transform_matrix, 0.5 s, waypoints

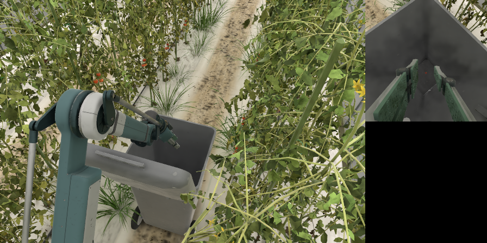R 924 -18 891, 32 -28 -91, -67 -74 0, 42. Camera 44 -341 2098, 65 20 -74, 31 -95 1
matrix: 0.674 -0.668 0.315 0.924 -0.607 -0.744 -0.278 -0.018 0.420 -0.004 -0.907 0.891; gripper: 0.042

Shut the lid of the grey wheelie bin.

matrix: 0.627 -0.715 0.308 0.899 -0.667 -0.698 -0.261 -0.016 0.402 -0.042 -0.915 0.949; gripper: 0.036
